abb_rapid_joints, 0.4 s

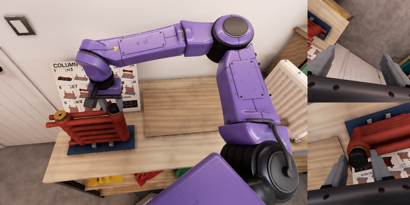R joints 117 33 73 105 80 100 -112, 460 -86 271, 0 0 -100, 53 85 0, 47. L joints 169 1 -19 86 33 -100 12, 469 372 460, 0 0 -100, 0 100 0, 94. Torso joints 835. Base. Head -33 52. Camera 113 -41 695, 52 -34 -78, -54 -84 0
T_ROB_R: MoveAbsJ [117.0,33.4,72.8,105.1,80.5,99.7,-111.8], vmax, fine, tool0;
T_ROB_R: g_MoveTo 46.8;
T_ROB_L: MoveAbsJ [169.3,1.5,-18.9,86.3,32.8,-100.0,11.7], vmax, fine, tool0;
T_ROB_L: g_MoveTo 94.0;
Set_torso [835.2];
Set_base [0.0,0.0,0.0];
Set_head [-32.9,51.7];

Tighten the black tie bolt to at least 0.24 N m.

T_ROB_R: MoveAbsJ [117.1,33.2,72.7,104.9,80.6,99.8,-107.9], vmax, fine, tool0;
T_ROB_R: g_MoveTo 25.8;
T_ROB_L: MoveAbsJ [169.3,1.6,-18.9,86.3,32.8,-100.0,11.7], vmax, fine, tool0;
Set_base [0.1,0.1,0.0];
Set_head [-32.8,51.7];
